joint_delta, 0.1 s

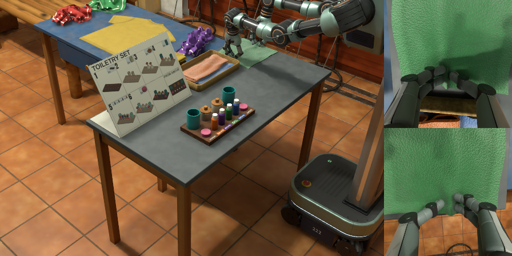R joints 51 -9 38 6 -84 5, 670 -101 18, 8 21 -97, 100 0 8, 16, tips 0 -16 144, 12 18 146, -12 18 145. L joints 53 -8 36 7 -83 5, 673 100 18, 8 -22 -97, -100 0 -8, 8, tips 0 12 142, 12 -13 144, -12 -14 144. Torso joints 662. Base. Camera -570 1774 1117, 54 -59 -60, -74 -68 1

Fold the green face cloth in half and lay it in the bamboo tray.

R504500484502508499484t500513495i500488496m500490498 L500500490501506500495t500497500i500502501m500505500 B500500500
